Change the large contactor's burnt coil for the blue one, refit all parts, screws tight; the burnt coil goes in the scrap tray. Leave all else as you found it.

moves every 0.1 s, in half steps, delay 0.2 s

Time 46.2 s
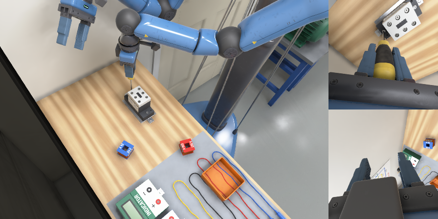C558 R444638383478566429548571551056e514649452 L486687404501600501475501403030e565635397

L502498501500608500500
L502500499499608502500
L501500498499608502500
L501498498500608500500
L501498498500608500500
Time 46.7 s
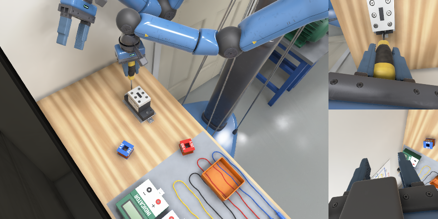C558 R444638383478566429548571551056e514649452 L486687404501600500402500483030e565635397

L501500498500600500500
L500506500500562500500
L500508500500514500500
L502506501500456500500
L502508501500412500500
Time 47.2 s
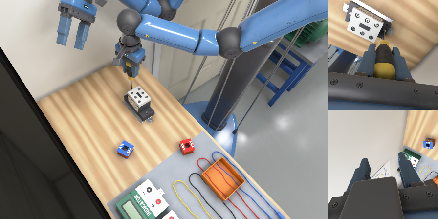C558 R444638383478566429548571551056e514649452 L486687404500600499418500557030e565635397

L501506502500394500500
L501504502501390498500
L499504502501390498500
L500504500501390498500
L502504501500390500500
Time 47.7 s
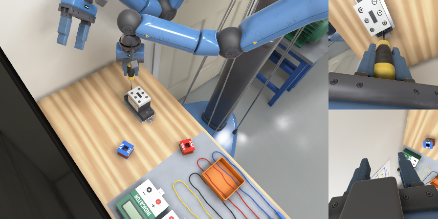C558 R445638383478566429548571551056e514649452 L486687404500600499401500487030e565635397

L502504501500390500500
L499504502500390500500
L500504500501390498500
L500504500500390500500
L500504500500390500500
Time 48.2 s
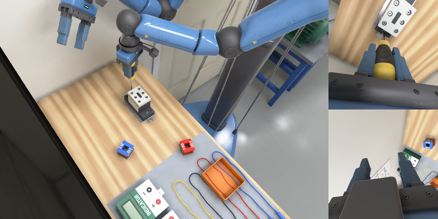C558 R445638383478566429548571551056e514649452 L486687404501600500461500408030e565635397

L500504500500390500500
L501504498502388501500
L501504498502390501500
L501504498500390500500
L500504500500390500500
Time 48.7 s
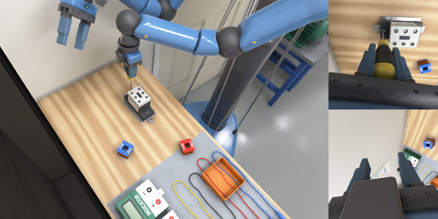C558 R444638383478566429548571551056e514649452 L485687404500600501560501420030e565635397

L501504498500390500500
L501504498500390500500
L502504499500388500500
L502504499500388500500
L502504499500390500500
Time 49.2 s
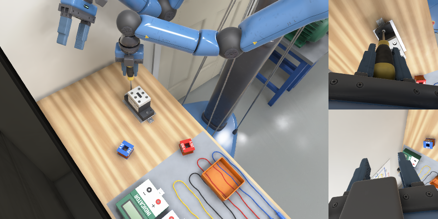C558 R444638383478566429548571551056e514649452 L485687403499600500598501521030e565635397

L502504499500390500500
L502504501500398500500
L502504501500436500500
L500504500500476500500
hold
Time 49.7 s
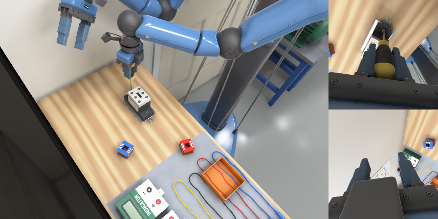C558 R445638383478566429548571551056e514649452 L486687403499600500543501590030e566636397

hold
L501488498499508502500
L501472496499524504500
L498464491498554508500
L497464487495582511500
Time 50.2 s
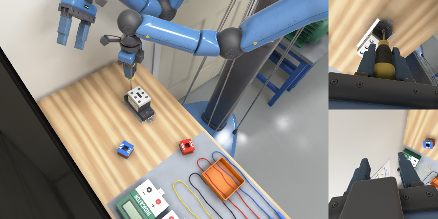C558 R444638383478566429548571551056e514649452 L486686403498600500539501592030e566636397

L498466485492596514500
L498470485488600513500
L498476483486598513500
L498478483485598511500
L501484480481598509500
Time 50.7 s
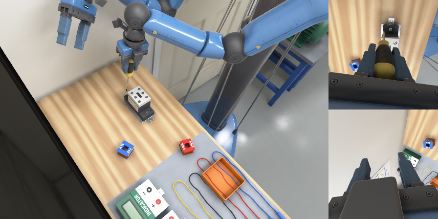C558 R444638383478566429548571551056e514649452 L485677400487599499590512542030e570639396

L506490477479598509500
L511496474479596509500
L513502472477596508500
L515506473474594506500
L517508474472594503500
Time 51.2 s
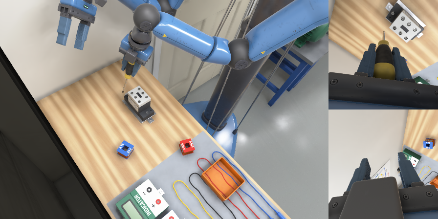C558 R444638383478566428548571551056e514649452 L486674394476597499585520451030e575643393

L517510475473594501500
L516512477473594501500
L516514477473594499500
L514512479472596497500
L514512479472596497500
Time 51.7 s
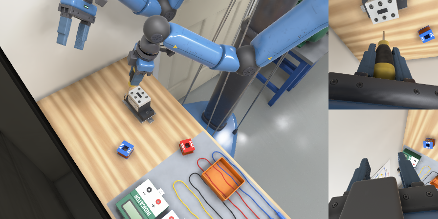C558 R444638383478566429548571551056e514649452 L491677386472596499502500400030e583648390

L514514479472596495500
L512512478475594493500
L511512480475596491500
L513510483478596490500
L514510487478596490500
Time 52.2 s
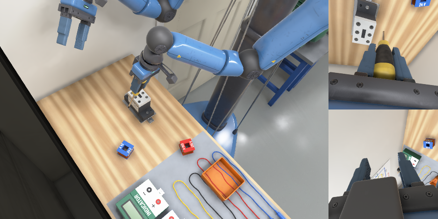C558 R444638383478566429548571551056e514649452 L494681380476597499422480441030e584648388

L515510491480600489500
L518508496483600487500
L518506503485600486500
L518506509487598486500
L517502515491598485500
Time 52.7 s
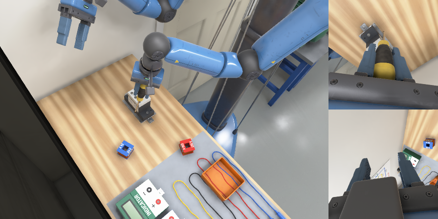C558 R444638383478566429548571551056e514649452 L498684377486599499406487532030e582647387

L518500519493596486500
L516500519497576489500
L512500516498550491500
L506500508499526496500
L501500502
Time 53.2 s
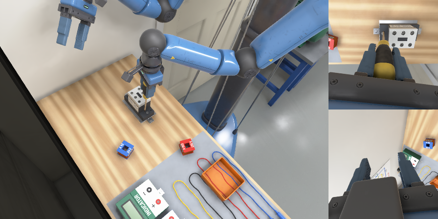C558 R444638383478566429548571551056e514649452 L502684381498600499456500590030e581646388

hold
hold
hold
hold
L502510501
L504520501
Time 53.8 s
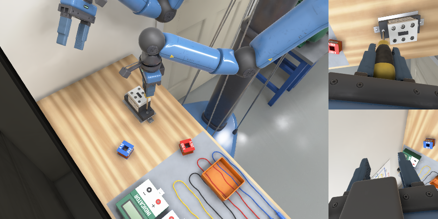C558 R444638383478566429548571551056e514649452 L503685382499600499467501594030e580646389

L504520499502500499500
L502514499502492501500
L500508500500454500500
L501506502500414500500
L501504502500396500500
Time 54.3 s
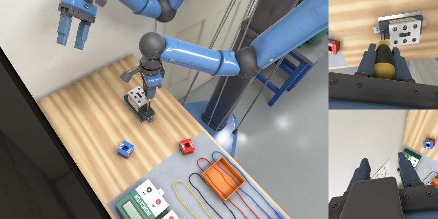C558 R445638383478566429548571551056e514649452 L504688382500600500453500588030e581647389

L499504502500392500500
L500504500502392501500
L500504500502392501500
L499504502500392500500
L499504502500392500500
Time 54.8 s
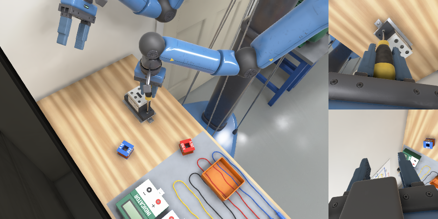C558 R445638383478566429548571551056e514649452 L504688382500600500400500507030e581647389

L499504502500392500500
L499504502500392500500
L500504500500392500500
L500504500502392501500
L500504500502392501500
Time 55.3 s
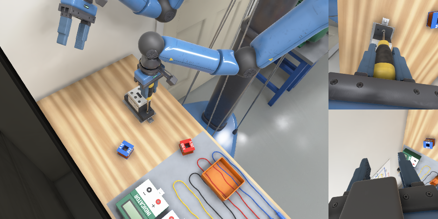C558 R444638383478566429548571551056e514649452 L503688382501600499443500418030e581646389

L499504502500392500500
L499504502500392500500
L500504500500392500500
L500504500502392501500
L500504500502392501500
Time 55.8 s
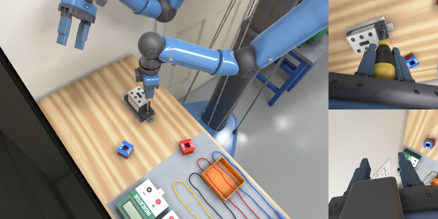C558 R445638383478566429548571551056e514649452 L503688382501600500541500409030e581646389

L500504500500392500500
L500504500500392500500
L500504500500392500500
L500504500500392500500
L502504499499392502500
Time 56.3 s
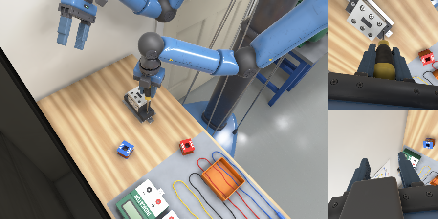C558 R445638383478566429548571551056e514649452 L503688382500600500599500488030e581646388

L502504499501392502500
L501504498502392501500
L500504500500392500500
L502504501500392500500
L502504501500400500500
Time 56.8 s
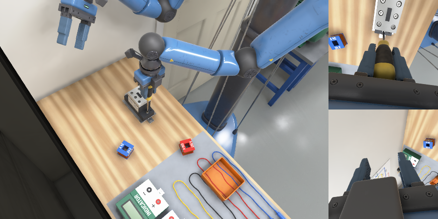C558 R445638383478566429548571551056e514649452 L503688382500600500561500579030e581646388

L502504501500438500500
L500504500500478500500
hold
hold
L502498501
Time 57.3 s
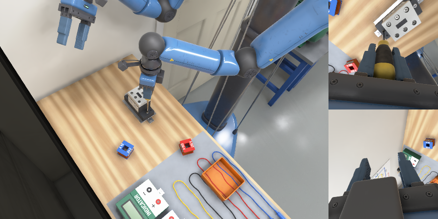C558 R445638383478566429548571551056e514649452 L503688382500600500518500598030e581647388

L502494501500508500500
L500494500500546500500
L500496500500586500500
L500496500500604500500
L499498502500608500500
L499498502500608500500
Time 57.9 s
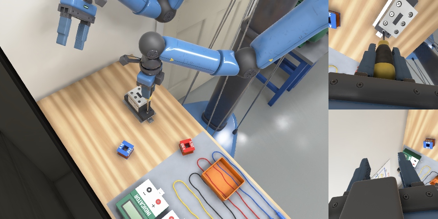C558 R444638383478566429548571551056e514649452 L503688382500600500559500581030e581647388

L499500502500608500500
L500500500500608500500
L500498500500608500500
L500498500500608500500
L501498502500608500500
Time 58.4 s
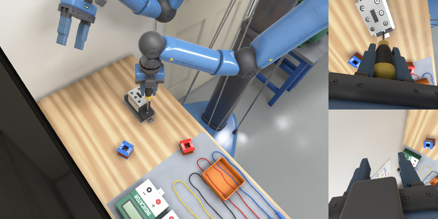C558 R444638383478566429548571551056e514649452 L503687382500600500599500490030e581647388

L501500502500608500500
L502500501500608500500
L502500501500608500500
L502498501500606500500
L502498501500608500500
